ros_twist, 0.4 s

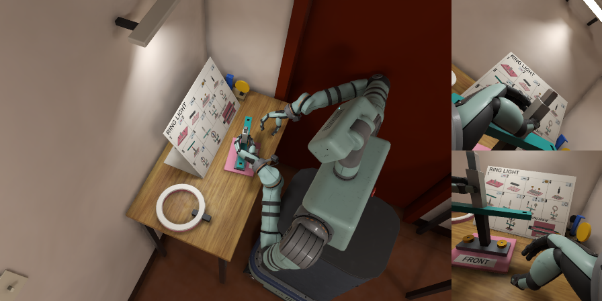R 382 -241 73, 1 59 -80, 100 0 2, 38, tips 13 14 105, 20 65 105, 6 64 105. L 425 -97 180, 54 -84 2, -84 -54 -7, 18, tips 13 -23 104, 20 -54 104, 6 -53 105. Base. Camera 121 570 1364, 25 -42 -87, -86 -52 1

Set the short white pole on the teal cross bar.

right_twist: {linear: {x: 0.134, y: -0.065, z: 0.138}, angular: {x: -0.09, y: 0.08, z: -0.65}}
right_gripper: {position: 0.044}
right_thumb: {thumb_x: 0.000, thumb_y: 0.000, thumb_z: 0.000}
right_index: {index_x: 0.000, index_y: 0.000, index_z: 0.000}
right_middle: {middle_x: 0.000, middle_y: 0.000, middle_z: 0.000}
left_twist: {linear: {x: -0.001, y: 0.003, z: -0.001}, angular: {x: 0.00, y: 0.00, z: 0.00}}
left_gripper: {position: 0.024}
left_thumb: {thumb_x: 0.001, thumb_y: 0.025, thumb_z: 0.005}
left_index: {index_x: 0.004, index_y: -0.013, index_z: 0.003}
left_middle: {middle_x: 0.001, middle_y: -0.015, middle_z: 0.003}
cmd_vel: {linear: {x: 0.000, y: 0.000}, angular: {z: 0.000}}
